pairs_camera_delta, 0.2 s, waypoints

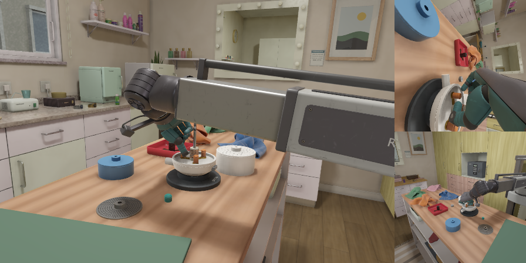R -30 56 721, 55 79 27, -16 -22 96, 11, tips 17 26 104, 18 69 105, 7 36 82, -9 31 76, -18 31 67. Base. Camera 284, 3 -98 -22

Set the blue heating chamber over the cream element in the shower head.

position x=-11 y=-29 z=-5 rotation rx=-1.3 ry=-2.9 rz=+2.1 grip=+1 thumb thumb_x=+0 thumb_y=-1 thumb_z=+0 index index_x=-1 index_y=+0 index_z=+0 middle middle_x=+0 middle_y=+1 middle_z=+2 ring ring_x=+0 ring_y=+0 ring_z=+1 little little_x=+0 little_y=+1 little_z=+2 | base forward=+0 left=+0 turn_left=+0.0
